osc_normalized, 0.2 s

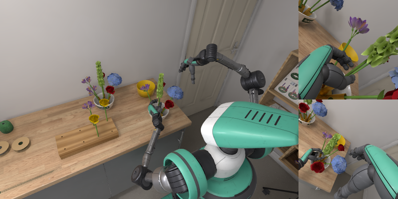R 437 -99 487, 0 0 -100, 100 0 0, 96, tips 15 -12 123, 21 106 124, 4 106 125, -13 107 122, -28 104 102. L 600 -41 159, 52 -84 -13, -85 -53 2, 17, tips 15 -31 124, 24 -63 125, 6 -63 126, -10 -40 62, -21 -40 57. Base. Camera -185 507 1091, 62 -37 -69, -47 -88 5

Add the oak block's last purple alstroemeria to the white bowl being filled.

[0.000, 0.000, 0.000, 0.000, 0.000, 0.000, -1.00, 0.000, 0.000, 0.000, 0.000, 0.000, 0.000, 0.000, 0.000, 0.000, 0.000, 0.000, 0.000, 0.000, 0.000, 0.000, -0.073, 0.146, 0.023, 0.014, 0.002, 0.000, 0.55, 0.000, 0.000, 0.000, 0.000, 0.000, 0.000, 0.000, 0.000, 0.000, 0.000, 0.000, 0.007, 0.000, 0.000, 0.000, 0.000, 0.000, 0.000]
